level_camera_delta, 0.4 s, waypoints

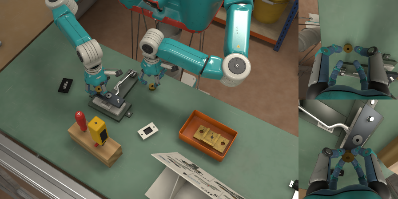R -208 1052 725, 0 100 0, -75 0 -66, 23, tips 0 -19 122, 19 0 122, 0 18 122, -18 0 122. L -4 1066 779, 0 100 -1, 40 -1 -91, 43, tips 0 28 123, 28 0 123, 0 -28 123, -28 0 123. Base. Camera 1130, -1 84 54, 100 2 0

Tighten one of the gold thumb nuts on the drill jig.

R501500501500609500485t500512494i480500489m500480489r520500489 L500500500500500500501t500500500i500500500m500500500
